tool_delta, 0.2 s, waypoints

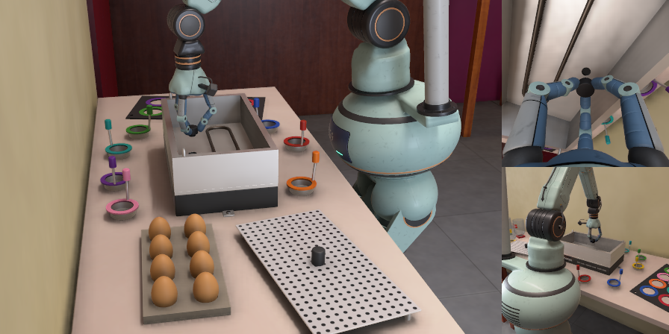R -146 527 1415, 1 100 1, -98 1 -17, 21, tips 0 -18 145, 16 10 145, -16 10 145. Base. Camera 655, 0 41 91, 100 1 0

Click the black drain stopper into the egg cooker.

R500500510500500500485t500524486i467484475m533481473 B500500500
